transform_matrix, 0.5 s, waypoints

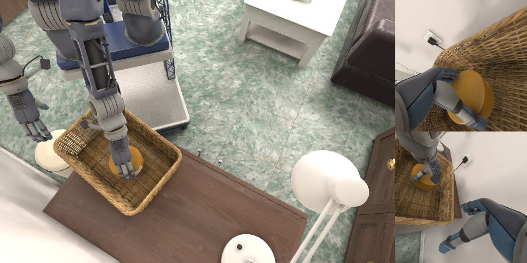R 574 -214 208, 0 0 -100, 100 0 0, 81, tips 13 -10 103, 18 89 104, 3 90 105, -11 90 102. L 711 -45 85, 3 -2 -100, -100 3 -3, 81, tips 13 19 99, 18 -94 101, 4 -95 102, -10 -92 102. Camera 966 108 828, -36 14 -92, 29 96 3
right matrix: 0.000 1.000 -0.002 0.574 1.000 0.000 0.000 -0.214 0.000 -0.002 -1.000 0.208; gripper: 0.081; thumb: 0.013 -0.010 0.103; index: 0.018 0.089 0.104; middle: 0.003 0.090 0.105; ring: -0.011 0.090 0.102
left matrix: -0.028 -0.999 0.034 0.711 -0.999 0.027 -0.017 -0.045 0.016 -0.035 -0.999 0.085; gripper: 0.081; thumb: 0.013 0.019 0.099; index: 0.018 -0.094 0.101; middle: 0.004 -0.095 0.102; ring: -0.010 -0.092 0.102

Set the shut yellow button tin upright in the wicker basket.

right matrix: -0.001 1.000 -0.001 0.574 1.000 0.001 0.000 -0.214 0.000 -0.001 -1.000 0.208
left matrix: -0.028 -0.999 0.034 0.711 -0.999 0.028 -0.021 -0.045 0.020 -0.034 -0.999 0.061; thumb: 0.012 0.014 0.101; index: 0.017 -0.084 0.105; middle: 0.004 -0.092 0.103; ring: -0.010 -0.090 0.102
